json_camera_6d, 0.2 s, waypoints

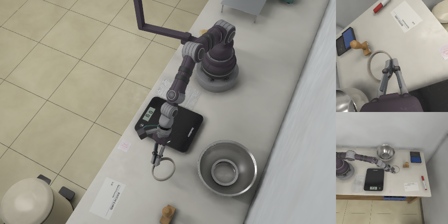R -40 159 1040, -23 87 43, -76 -44 48, 3. Camera 1066, -4 -49 -87
{"arm": {"position": [-0.040, 0.159, 1.040], "rotation": [-0.604, 0.221, -0.766, -0.763, -0.437, 0.476], "gripper": 0.003}}

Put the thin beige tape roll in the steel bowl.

{"arm": {"position": [0.013, 0.139, 0.997], "rotation": [-0.469, 0.303, -0.830, -0.868, -0.331, 0.370], "gripper": 0.000}}
